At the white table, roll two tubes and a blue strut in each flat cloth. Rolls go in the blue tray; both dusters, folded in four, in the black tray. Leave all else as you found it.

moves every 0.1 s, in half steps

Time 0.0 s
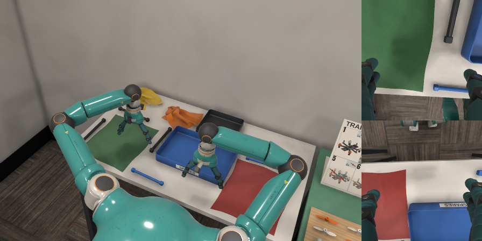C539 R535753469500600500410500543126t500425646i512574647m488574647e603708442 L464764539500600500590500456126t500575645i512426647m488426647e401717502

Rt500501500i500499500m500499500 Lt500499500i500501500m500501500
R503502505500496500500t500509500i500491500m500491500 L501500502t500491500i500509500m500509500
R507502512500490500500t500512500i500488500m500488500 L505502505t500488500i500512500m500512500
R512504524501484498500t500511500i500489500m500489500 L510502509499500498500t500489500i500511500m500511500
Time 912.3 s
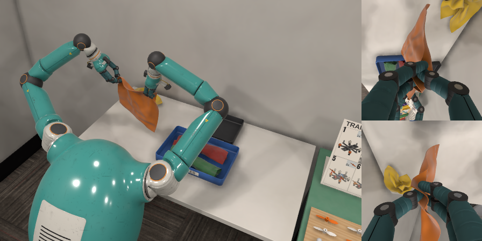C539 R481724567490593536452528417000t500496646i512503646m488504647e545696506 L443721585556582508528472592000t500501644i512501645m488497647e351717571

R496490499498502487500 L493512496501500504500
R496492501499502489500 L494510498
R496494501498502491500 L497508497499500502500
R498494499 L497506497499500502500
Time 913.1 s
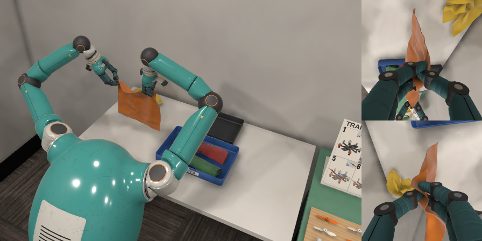C539 R480722567499594535453530417000t500496646i512503646m488504648e539693508 L442723584554584508529473592000t500501644i512502645m488497647e349717570

hold
L500500500
hold
hold
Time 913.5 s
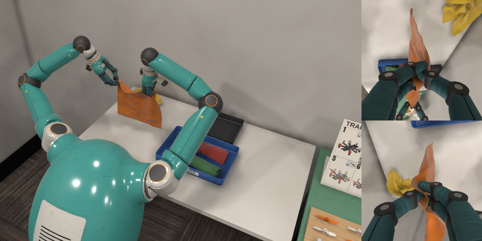C539 R480722567499594535453530417000t500496646i512503646m488504648e539693508 L442723584554584508529473592000t500501644i512502645m488497647e349717570

hold
hold
hold
hold
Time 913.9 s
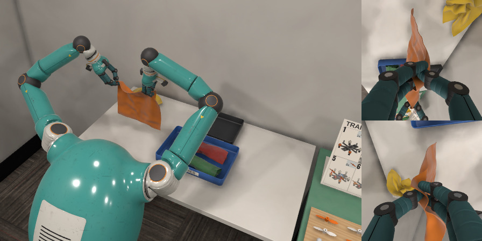C539 R480722567499594535453530417000t500496646i512503646m488504648e540693508 L442723584554584508529473592000t500501644i512502645m488497647e349717570

hold
hold
hold
hold
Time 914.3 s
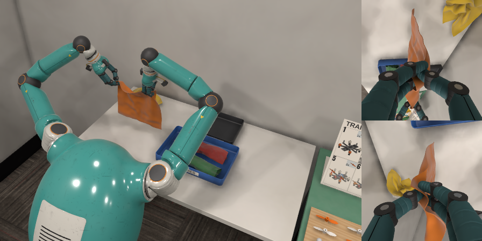C539 R481722567499594535453530417000t500496646i512503646m488504648e540693508 L442723584554584508529473592000t500501644i512502645m488497647e349717570

hold
hold
hold
hold
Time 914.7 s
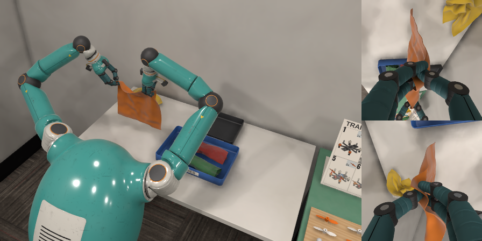C539 R481722567499594535453530417000t500496646i512503646m488504648e540693508 L442723584554584508529473592000t500501644i512502645m488497647e349717570

hold
hold
hold
hold
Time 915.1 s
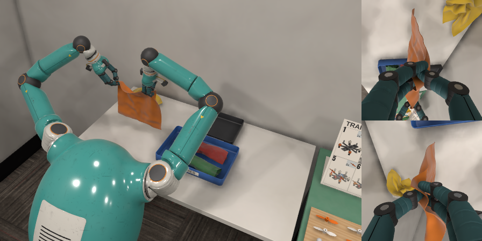C539 R480722567499594535453530417000t500496646i512503646m488504648e540693508 L442723584554584508529473592000t500501644i512502645m488497647e349717570

hold
hold
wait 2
R497502495499500498500 L497502497501500502500
R494506490497500497500 L494502492501500504500
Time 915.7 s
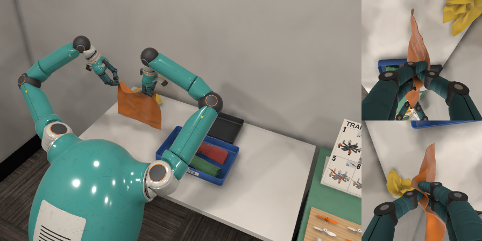C539 R480722567499594535454530417000t500496646i512503646m488504648e539693508 L441723584554584508529472592000t500501644i512501645m488497647e349717570

R493508488497500497500 L491502489
R494508486497500497500e497492497 L491502487499500504500
R492510483497500495500 L490504485501500504500
R492510483495500495500 L490504485501502504500
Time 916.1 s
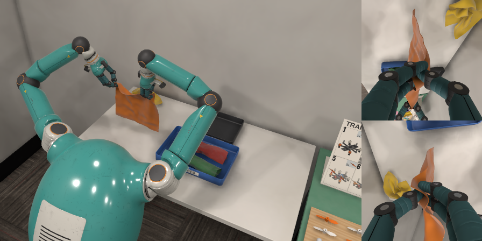C539 R479724564502595533454530416000t500496646i512502646m488504648e538691508 L439724581551585508530473592000t500501644i512502645m488497647e348716569

R492512483495500496500 L490504485501502504500
R492510483495500496500 L490504485498500506500
R492510483495500495500 L490502485498500506500
R492510485 L489502487501502504500
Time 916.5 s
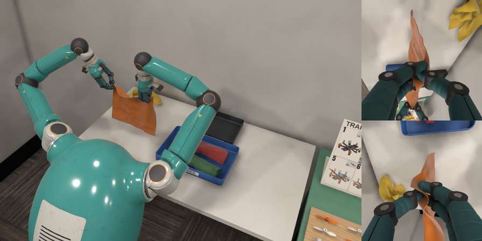C539 R477726560505596529455528415000t500496646i512502646m488504648e537691508 L437725578548587508531475592000t500501644i512502645m488497647e347716568

R493508488497500497500 L491502489
R494506490 L492504491499500502500
L497502495499500502500
R499502498498500499500 L499500498499500502500
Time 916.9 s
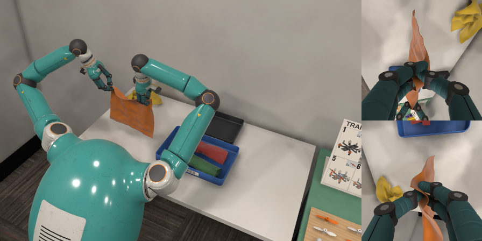C539 R476728558506596528456528415000t500496646i512502646m488504648e537691509 L435725576547588508532475591000t500501644i512502645m488497647e346715567

L500500500
hold
hold
hold
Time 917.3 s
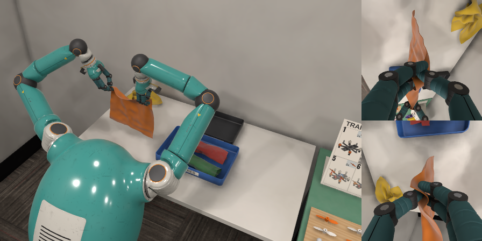C539 R476728558506596527456527414000t500496646i512502646m488504648e536691509 L435725576547588508532475591000t500501644i512502645m488497647e346715567

hold
hold
R503506503 L501506502
R504514507498498501500 L505514505499502502500
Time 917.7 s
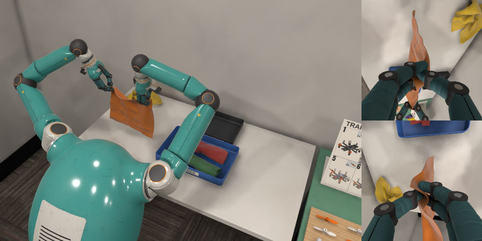C539 R476729558506596527456527414000t500496646i512502646m488504648e537691509 L435726577546588508532475591000t500501644i512502645m488497647e346715567

R506518510 L504518509497502503500
R506518510498500501500 L505518512497502503500
R506520510495500503500 L505520512497502503500
R507522512 L507522512496502505500
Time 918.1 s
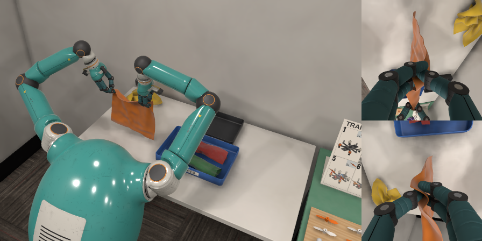C539 R477732560505597524456524413000t500496646i512502646m488504648e538694510 L436730579545589505534478591000t500501644i512502645m488497647e347717568

R508522515495500503500 L506522514496502505500
R508522517495500503500 L508522517497502503500
R509522519496498501500 L509520519497502503500
R509522521498498501500e501510504 L510520522497502503500
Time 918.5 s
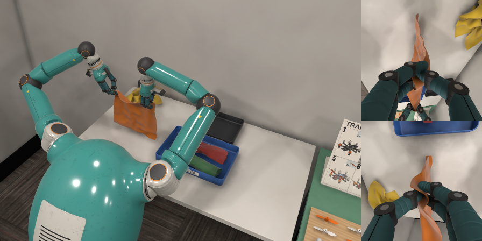C539 R479738564503598521456520412000t500496646i512502646m488504648e538698512 L438735583541591502536482591000t500501644i512502645m488497647e350719570

R510522522498500501500 L510522522499502504500e512502508
R512518524498500501500 L512520524499502504500e510502507
R513520527496500501500 L511518526499502504500e516506511
R513522527496500501500 L513520527497500503500e521510514
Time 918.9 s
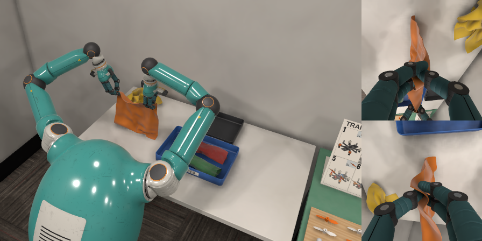C539 R482742570502598518456517412000t500496646i512502646m488504647e538701514 L441740588539592500538484591000t500501644i512502645m488497647e353720573

R513522527498500501500 L515520527497500503500
R513520527497500503500 L513522527499502504500
R513522527 L513524529499502504500
R513524527498500501500 L513524527
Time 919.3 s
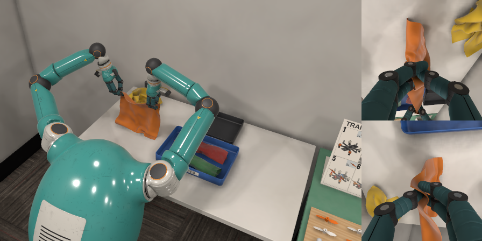C539 R485747575500599516456514411000t500496646i512502646m488504647e538704516 L444744594536593498539487591000t500501644i512502645m488497647e357723576

R513524527 L513524527499500502500
R511524526 L512522524499500502500
R512524524498500499500 L512522524499500502500
R512524524 L512522524
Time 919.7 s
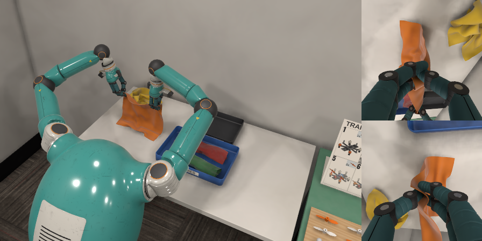C539 R487752581500599515456513411000t500496646i512502646m488504647e537708518 L447749599535594497540488591000t500501644i512502645m488497647e361725578

R512524524 L512524524499500502500
R512524522499500502500 L512524524
R510522522 L510522522499500502500
R510522522 L510522522501500502500
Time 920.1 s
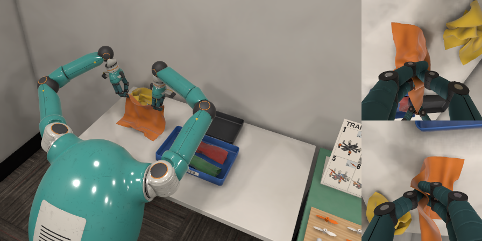C539 R490756585499599514456512411000t500496646i512502646m488504647e536711520 L449754603534594496540489591000t500501644i512502645m488497647e364727579

R509522519498500499500 L509522519501502502500
R509520519 L509522519499500502500
R508520517 L508520517499500502500
R508520515 L508518515
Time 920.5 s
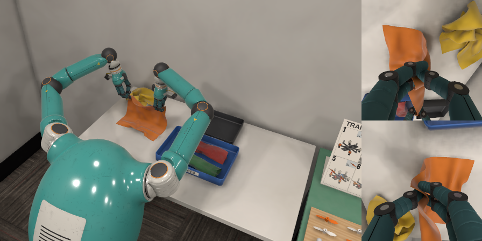C539 R492761590499599513456511411000t500496646i512502646m488504647e535714522 L451759608532595496541490591000t500501644i512502645m488497647e367729581

R507520512 L506516514
R505518512e498504501 L504518514
R505514512 L505518512
R504512509 L506514508
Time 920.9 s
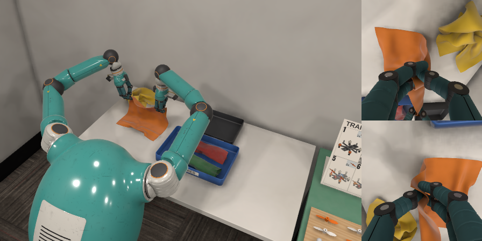C539 R493765592499599513456511411000t500496646i512502646m488504647e534716522 L452763610532595496541490591000t500501644i512502645m488497647e369731581

R503508505 L503506505
hold
hold
L500500500
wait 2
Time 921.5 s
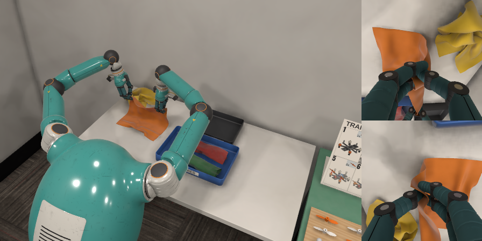C539 R493766593499599513456512411000t500496646i512502646m488504647e534716523 L452763611532595496541490591000t500501644i512502645m488497647e370732581

hold
R497500495 L495502495502500501500
R494502490502500499500 L493502490504500499500
R493502488505502497500 L491502487507500498500
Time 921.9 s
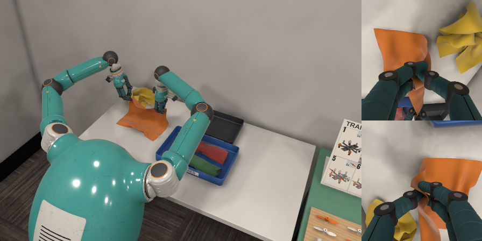C539 R492766591500599515456513411000t500496646i512502646m488504647e535716522 L451763609533594498541488591000t500501644i512502645m488497647e368732581

R492504485505504495500 L491502487509500496500
R490504483505504495500 L489504487509500496500
R490504483505504495500 L488506484509498496500
R490504483507504496500 L488508482511498497500
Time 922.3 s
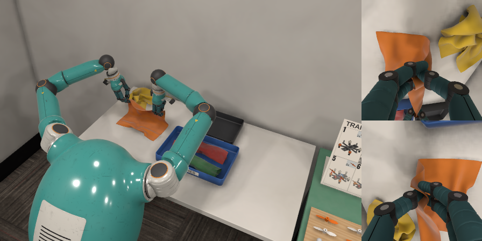C539 R491767588503598518454518413000t500496646i512502646m488504647e537715521 L449764607535594504540481590000t500500643i512502645m488497647e362732579

R489506480507504496500 L488508482511500497500
R489508480508502494500 L488510482511498497500
R489508480508502494500 L487512482511496497500
R489510480510502494500e506490493 L487514482511498497500
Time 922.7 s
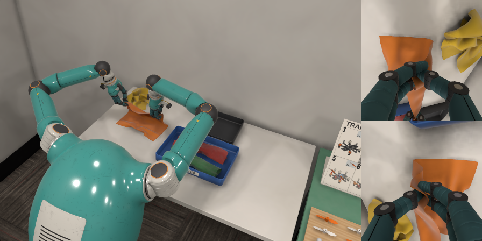C539 R489768584508597524453525416000t500496646i512502646m488504648e539715519 L447766603537592513538472588000t500500643i512502645m488497647e355731576

R489512480512502495500 L488516482511498497500
R487514480512500495500 L488518482513496498500
R490516478510500493500 L488520482513496498500
R489516480510500493500 L488520484511496497500
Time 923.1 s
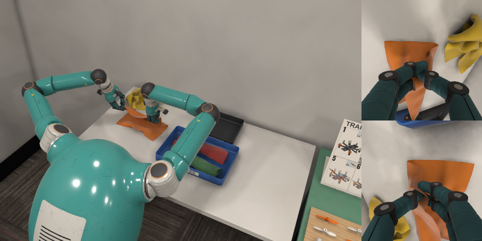C539 R486771579513593534454536419000t500496646i512502646m488504648e540713518 L444771599539589524534462586000t500500643i512502645m488497647e349730572

R489514480512500495500 L488520484511496497500
R489516480512500495500 L490520485513496498500
R491516481512502493500 L490520485514498496500
R490518483512502493500 L490520485514498496500
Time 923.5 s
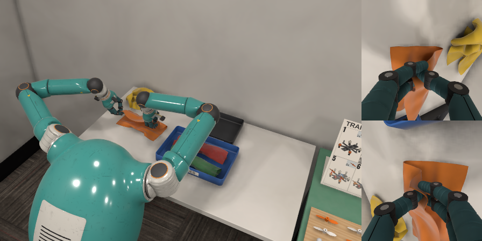C539 R484775576517589542455545423000t500496646i512502646m488504648e540714518 L441775596541585533531453583000t500500643i512502645m488497647e344730569

R488516482514500494500 L490520485513496498500
R490516483514500494500 L491520487513496498500
R490516483512500495500 L491520487513498498500
R492516485512500495500e490498506 L493518490511498497500
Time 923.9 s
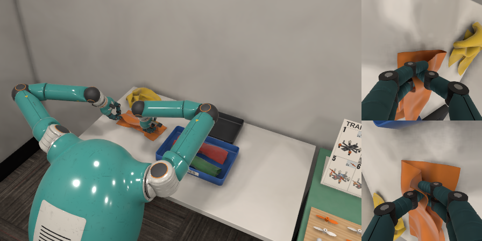C539 R482778572521584550457554428000t500496646i512503646m488504648e539715519 L439779593542581542528445578000t500500643i512502645m488497647e340730566

R493516488512500495500 L494518490511498497500
R494514490510500494500 L494518492509498498500
R496516491510502494500 L496516493509498498500
R496514493509502496500 L495514495509498498500
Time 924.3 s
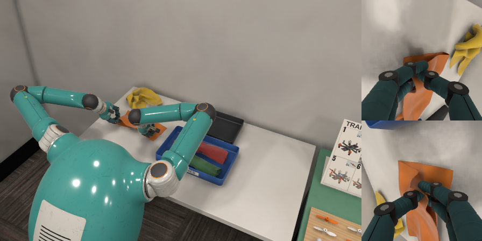C539 R481781570524579557459561433000t500496646i512503646m488504648e537715521 L439782592543576548526439575000t500500643i512502645m488497647e339731565

R495512495507500498500 L497512495506498500500
L499508498504498501500
R501502498501500498500
hold
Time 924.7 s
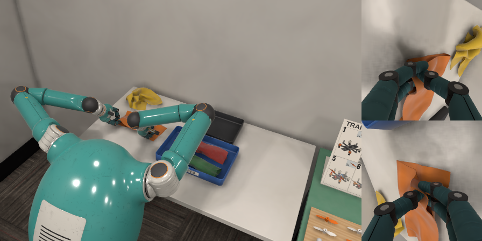C539 R481782570525577558460563434000t500496646i512503646m488504648e536716521 L438784591542575550525437573000t500500643i512502645m488497647e339732565

R500500500
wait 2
Rt500523486i500483491m500480489 L499500502t500482489i500514492m500518490
R502498501t500509493i500495496m500493494 L501498504t500496496i500501497m500506495
R503498503t500492498i500509499m500507498 L501498504t500512501i500487501m500491499
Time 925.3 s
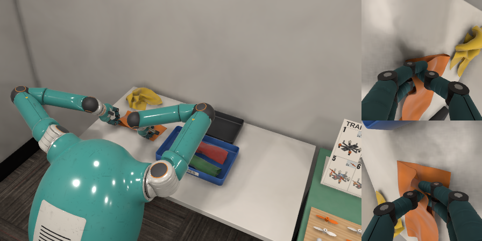C539 R481782570525577558460563434000t500496645i512503646m488505647e536716521 L438783592542575550525437573000t500500643i512500645m488497646e339732565

R503498503t500486500i500514500m500512499 L501496504t500518502i500483501m500487499
R504498501t500484501i500515501m500512500 L501496504t500520504i500485502m500484501
R502496501t500489502 L502498507501500498500t500515503m500488501
R501496502t500497501i500503501m500503501 L503498505t500505501m500496501
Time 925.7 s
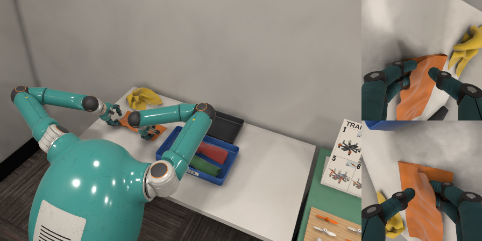C539 R481782570525577558460563434020t500481645i512518646m488517646e536716521 L439783593543575550525437573020t500520646i512484647m488482647e339732565

R501498502 L501498504t500499500
Rm500499500
Lm500501500
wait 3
R501500496t500498500i500502500m500502500 L497500497498500501500t500502500i500497500m500498500
